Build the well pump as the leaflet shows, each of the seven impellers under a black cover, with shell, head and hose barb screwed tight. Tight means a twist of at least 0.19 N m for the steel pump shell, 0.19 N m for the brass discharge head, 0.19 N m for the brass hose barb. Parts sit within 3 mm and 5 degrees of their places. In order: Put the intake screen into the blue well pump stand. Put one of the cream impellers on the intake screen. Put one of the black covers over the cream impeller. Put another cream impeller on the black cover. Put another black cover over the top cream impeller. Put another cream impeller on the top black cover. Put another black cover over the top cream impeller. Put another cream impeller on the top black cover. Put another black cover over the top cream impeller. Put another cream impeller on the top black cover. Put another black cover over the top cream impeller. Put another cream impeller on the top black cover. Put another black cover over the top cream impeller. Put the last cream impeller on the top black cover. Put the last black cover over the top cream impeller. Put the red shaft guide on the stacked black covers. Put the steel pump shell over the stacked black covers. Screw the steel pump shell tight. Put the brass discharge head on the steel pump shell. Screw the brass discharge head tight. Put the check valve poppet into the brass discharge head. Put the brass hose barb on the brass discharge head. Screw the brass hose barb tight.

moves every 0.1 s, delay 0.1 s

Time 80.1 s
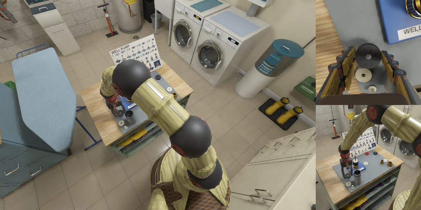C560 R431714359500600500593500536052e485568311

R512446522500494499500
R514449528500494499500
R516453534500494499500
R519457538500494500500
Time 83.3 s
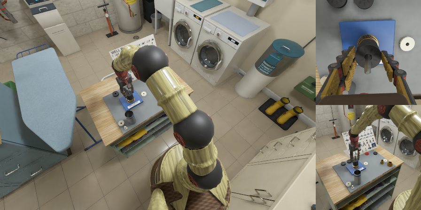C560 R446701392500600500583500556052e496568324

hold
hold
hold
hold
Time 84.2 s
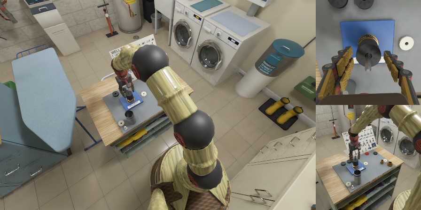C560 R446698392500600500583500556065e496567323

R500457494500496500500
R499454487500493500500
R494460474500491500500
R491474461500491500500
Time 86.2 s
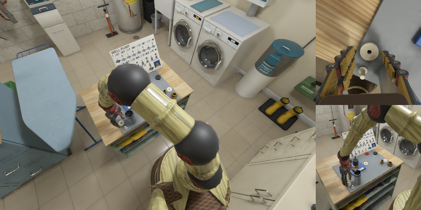C560 R432718341500600500543500590057e484565303

hold
hold
R502502500
R504507501
R504512501
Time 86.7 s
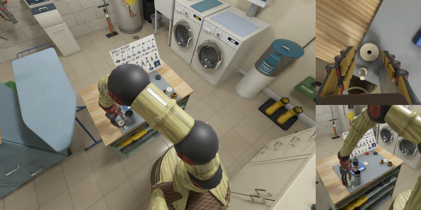C560 R432719342500600500543500590057e483565303

R502514500
R501512499
R501507499
R501502499
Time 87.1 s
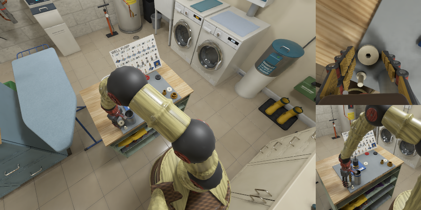C560 R432724342500600500543500590057e481569305

hold
hold
R501498499500499500477
hold
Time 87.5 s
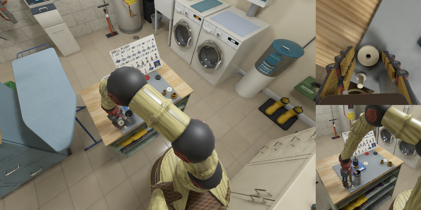C560 R433725342500600500543500590057e481569306

R501498499500500500500
hold
hold
R501498500
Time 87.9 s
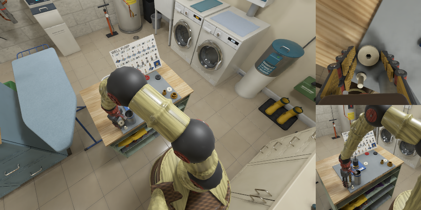C560 R433725342500600500543500590050e481569306

hold
hold
hold
hold
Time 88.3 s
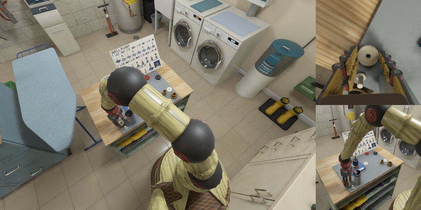C560 R432725342500600500543500590043e481569306

hold
hold
R501493499
R501486500500501500500
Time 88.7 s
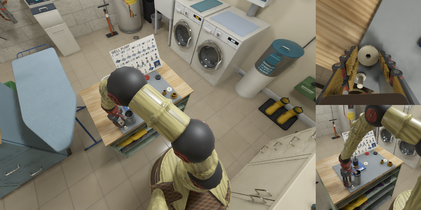C560 R433725342500600500543500590043e481569306

R502472504500508500500
R504461509500516500500
R507454518500520500500
R509453527500520500500
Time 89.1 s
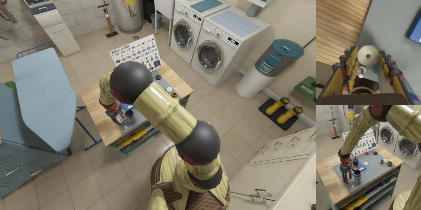C560 R433713345500600500556500583043e485563304

R510455534500520500500
R510458538500520500500
R511461540500520499500
R511463542500521499500
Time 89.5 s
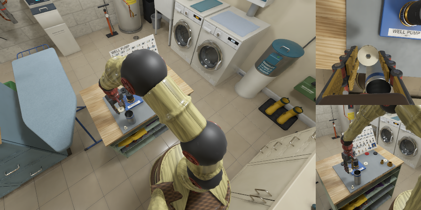C560 R436697357499600500575500566043e493556305

R512466543500521500500
R513469545500520500500
R514473547501520500500
R514478547501520500500
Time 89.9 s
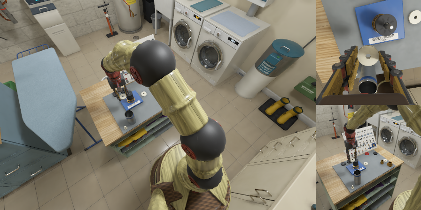C560 R442682378500600499593501538043e498554310

R511490539501520500500
R508502527500518500500
R505507513501512500500
R502504504
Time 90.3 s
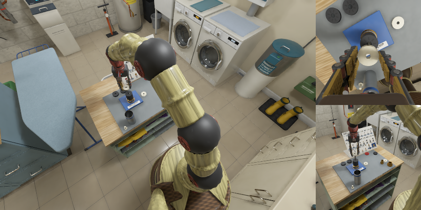C560 R445680392500600499599500512043e500558317

hold
hold
hold
hold
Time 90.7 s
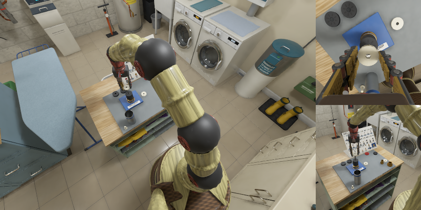C560 R445681393500600500600500510043e500559318

hold
hold
R502502498
R502506498
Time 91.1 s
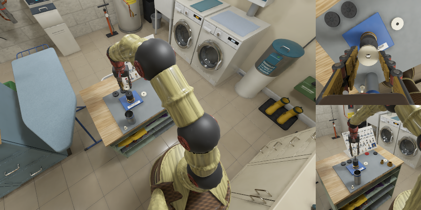C560 R445681392500600500600500510043e500559318

R502507499
R501505500
R501504499
R501506498
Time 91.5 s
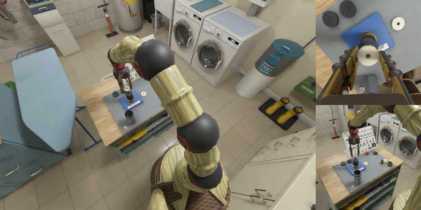C560 R446685392500600500600500510043e499560319

R501512499
R501519499
R501523499
R501522499
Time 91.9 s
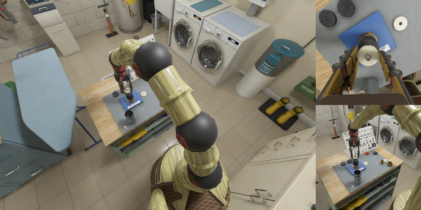C560 R446691392500600500600500510043e498562321

R501515499
R501508499500499500514
R501502499
R501499499500500500500
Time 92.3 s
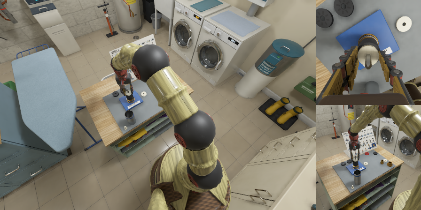C560 R446697392500600500599500510043e496566323

hold
hold
hold
hold
